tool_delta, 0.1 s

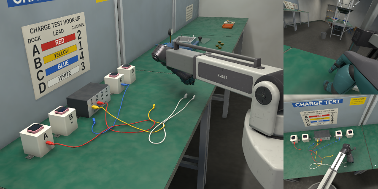R 230 545 1398, 24 90 36, 87 -3 -49, 9, tips 15 28 122, 15 67 123, 6 36 87, -8 31 78, -18 32 70. Base. Camera 590, -1 40 92, 100 3 0

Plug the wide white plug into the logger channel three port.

R501500501500500500499t500500500i500500500m500500500r500500499l500500501 B500502500
